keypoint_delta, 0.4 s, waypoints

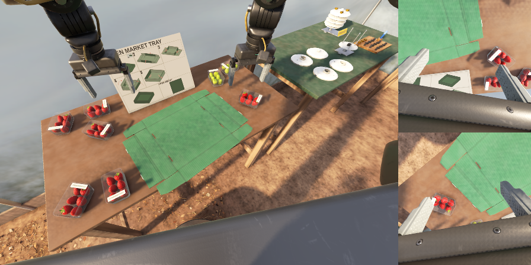R 172 363 490, 0 100 0, -98 0 -18, 110. L -275 342 403, 0 100 0, -98 0 -18, 110. Base. Camera 660, 0 82 58, 100 0 0

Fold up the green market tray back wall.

R500500501 L500500501 B556501518
